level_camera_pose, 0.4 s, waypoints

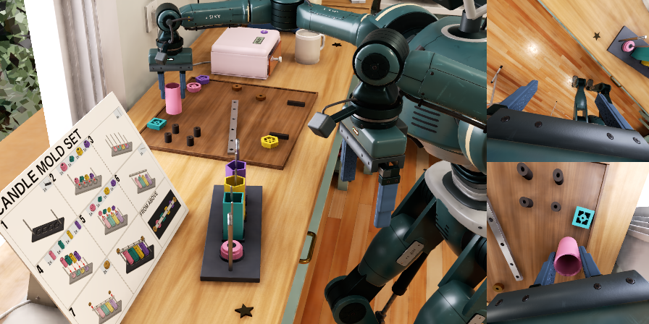R -186 705 1531, 0 100 0, -100 0 -7, 41. L 174 502 747, 0 100 0, -25 0 97, 110. Base. Camera 786, 0 51 86, 100 0 0
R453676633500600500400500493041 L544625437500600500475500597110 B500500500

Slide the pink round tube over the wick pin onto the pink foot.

R462665601500600499400500495029
